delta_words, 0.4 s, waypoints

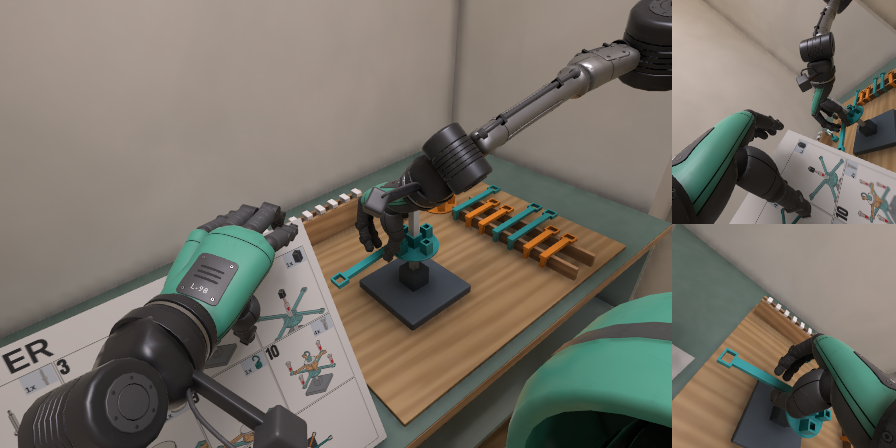R 31 418 524, -6 100 5, -58 -7 81, 18, tips 15 30 125, 23 63 126, 7 63 125, -10 41 58, -22 40 53. L -99 298 334, 1 74 67, -38 62 -68, 96, tips 15 12 123, 21 -106 124, 4 -106 125, -13 -107 122, -28 -104 102. Base. Camera 565, -5 57 82, 100 9 0

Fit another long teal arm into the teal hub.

R right 6 up 96 away 3 open 1t500500500i500500500m499500500r500500507l500499507 L right 0 B500500500
